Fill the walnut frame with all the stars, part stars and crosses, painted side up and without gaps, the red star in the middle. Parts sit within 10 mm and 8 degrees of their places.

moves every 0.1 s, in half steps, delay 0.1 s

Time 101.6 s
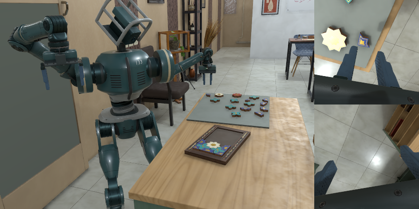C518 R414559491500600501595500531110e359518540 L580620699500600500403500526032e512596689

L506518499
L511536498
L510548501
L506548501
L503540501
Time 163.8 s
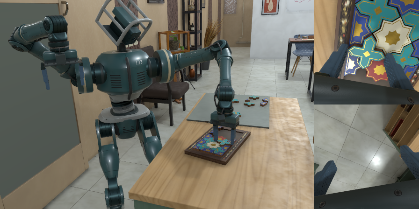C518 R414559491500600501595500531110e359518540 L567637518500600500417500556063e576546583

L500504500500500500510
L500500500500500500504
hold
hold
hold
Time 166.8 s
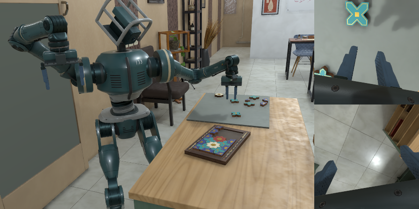C518 R414559491500600501595500531110e359518540 L601622623499600499405500531032e555598672

L534494604502492499500
L534494604502492499500
L532494600502492499500
L531494596502490499500
L526496583502492499500e494494506
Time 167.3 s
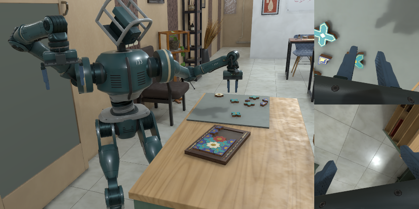C518 R414559491500600501595500531110e359518540 L610620651500600499403500523032e547595679

L523496571502494499500e501496502
L518498552502496499500e499494503
L514498538
L508498521500498500500
hold
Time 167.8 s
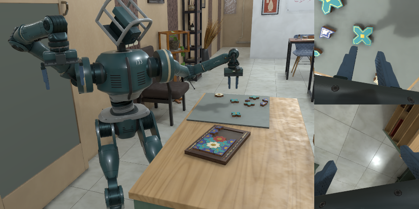C518 R414559491500600501595500531110e359518540 L615620667500600500402500519032e547593680

hold
hold
hold
B499501499
B493505492
B483513482
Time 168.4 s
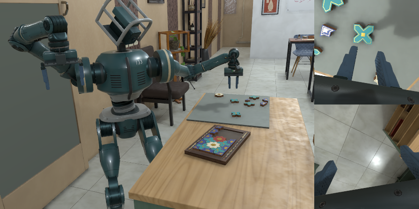C518 R414559491500600501595500531110e359518540 L615620667500600500402500518032e547593680

B472522471
B465528464
B461531460
B461531460
B465528463
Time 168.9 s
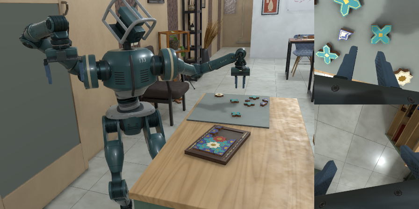C518 R408559514500600501598500520110e359518569 L627620666500600500404500529032e561593687

B472523470
B481516479
B492507491
hold
hold
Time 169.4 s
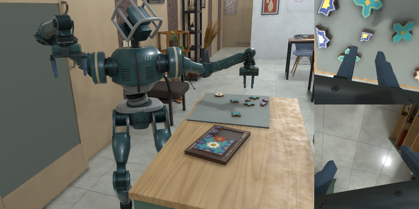C518 R405559535500600500599500510110e361518594 L639620665500600499408500538032e575593692

hold
hold
hold
hold
hold
L506518503
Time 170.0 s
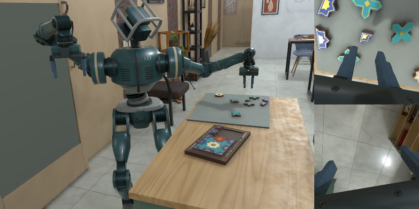C518 R405559534500600501599500511110e361518593 L638620665500600500408500538032e574593692

L510538507
L510548507
L507550504
L504542501
L501528501
